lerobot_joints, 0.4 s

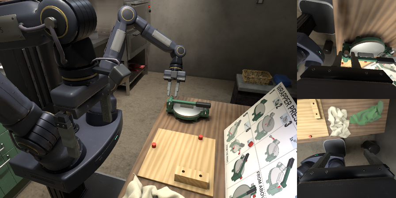R joints 1 -8 10 93 -20 97 8, 328 -283 298, 2 -1 -100, -3 -100 1, 110. L joints 57 18 31 101 5 69 63, 382 322 86, 3 -57 -82, 100 5 0, 27. Torso joints 455. Base. Camera 544 -548 562, -28 82 -50, 95 31 -1
{"right_j1.pos": 1.1, "right_j2.pos": -7.6, "right_j3.pos": 9.8, "right_j4.pos": 92.6, "right_j5.pos": -19.6, "right_j6.pos": 96.6, "right_j7.pos": 8.3, "right_grip.pos": 100, "left_j1.pos": 57.1, "left_j2.pos": 18.2, "left_j3.pos": 30.8, "left_j4.pos": 101.1, "left_j5.pos": 5.2, "left_j6.pos": 68.7, "left_j7.pos": 63.2, "left_grip.pos": 24, "t1.pos": 454.6, "forward.pos": 0.0, "left.pos": 0.0, "turn_left.pos": 0.0}

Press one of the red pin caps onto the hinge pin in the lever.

{"right_j1.pos": -4.5, "right_j2.pos": -6.2, "right_j3.pos": 20.8, "right_j4.pos": 101.8, "right_j5.pos": -23.2, "right_j6.pos": 87.4, "right_j7.pos": 36.6, "right_grip.pos": 42, "left_j1.pos": 59.8, "left_j2.pos": 16.5, "left_j3.pos": 32.7, "left_j4.pos": 97.1, "left_j5.pos": 5.4, "left_j6.pos": 74.6, "left_j7.pos": 63.2, "left_grip.pos": 24, "t1.pos": 454.2, "forward.pos": 0.0, "left.pos": 0.1, "turn_left.pos": 0.0}
